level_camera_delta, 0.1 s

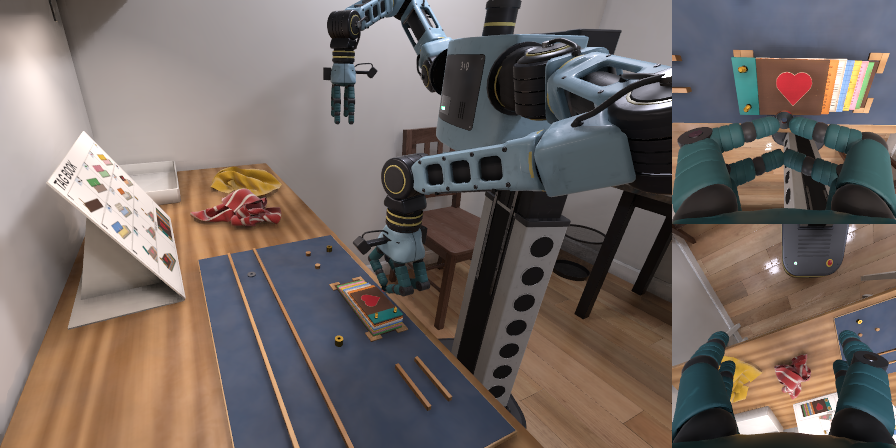R 20 146 1015, 0 100 0, 8 0 -100, 112, tips 19 -66 131, 19 66 131, -19 66 131, -19 -66 131. L 118 386 530, -1 100 1, -42 -1 91, 8, tips 19 12 108, 19 -12 108, -19 -6 108, -19 6 108. Base. Camera 440, 1 43 90, 100 -2 0

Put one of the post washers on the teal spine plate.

R500500500500500500500 L525503472499500499492t500496498i500506496m500504497r500496497
